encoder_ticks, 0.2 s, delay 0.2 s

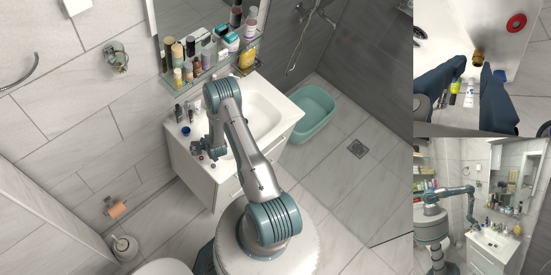R joints 21 77 109 0 -44 10, 554 -203 861, 58 -22 -79, 49 87 11, 32. Torso joints 457. Camera -13 304 2272, 35 -33 -88, -65 -76 2
2290,2927,3284,2044,1546,2167,32,457

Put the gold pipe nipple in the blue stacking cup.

2290,2927,3283,2046,1545,2165,28,457
